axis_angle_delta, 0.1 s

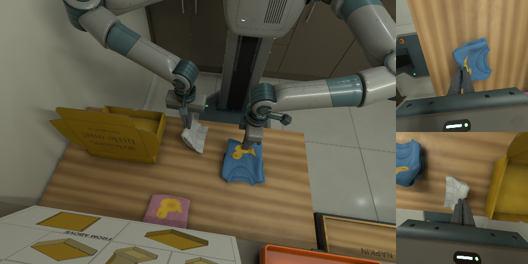R 501 -234 96, 0 1 -100, -5 -100 -1, 3. L 558 -8 91, 1 0 -100, 100 1 1, 6. Base. Camera 979 -135 835, -52 -6 -85, -13 99 1

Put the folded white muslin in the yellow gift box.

right position: 0.0 0.0 2.6; rotation: -0.70 -0.02 0.71 0.6; gripper: 0.4
left position: 1.3 -0.1 2.4; rotation: 0.28 0.59 -0.76 0.7; gripper: 0.8
base: 0.0 0.0 0.0
